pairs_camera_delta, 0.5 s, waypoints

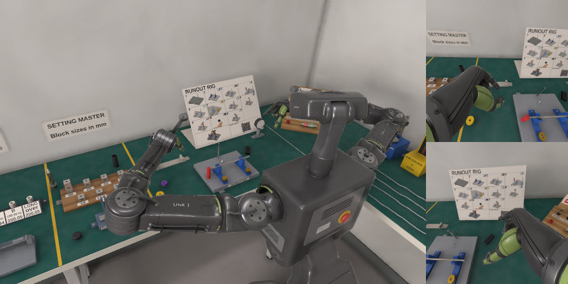R 259 -101 1353, -64 71 30, -25 -55 80, 71, tips 15 -12 123, 15 104 124, 6 44 75, -10 40 66, -21 39 59. L -133 17 1165, 43 39 81, 69 43 -58, 11, tips 15 -29 124, 15 -65 125, 7 -44 74, -10 -40 66, -21 -39 60. Base. Camera 882, 2 -82 -57

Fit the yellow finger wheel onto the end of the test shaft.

R: position x=+1 y=+0 z=+0 grip=+1 thumb thumb_x=+0 thumb_y=+1 thumb_z=+0 index index_x=-1 index_y=+2 index_z=-1 middle middle_x=+0 middle_y=+0 middle_z=+0 ring ring_x=+0 ring_y=+0 ring_z=+0 little little_x=+0 little_y=+0 little_z=+0 | L: position x=+1 y=+0 z=+0 grip=+1 thumb thumb_x=+0 thumb_y=+0 thumb_z=+0 index index_x=+0 index_y=+0 index_z=+0 middle middle_x=+0 middle_y=+0 middle_z=-1 ring ring_x=+0 ring_y=+0 ring_z=+0 little little_x=+0 little_y=+0 little_z=+0 | base forward=-24 left=+55 turn_left=-0.1
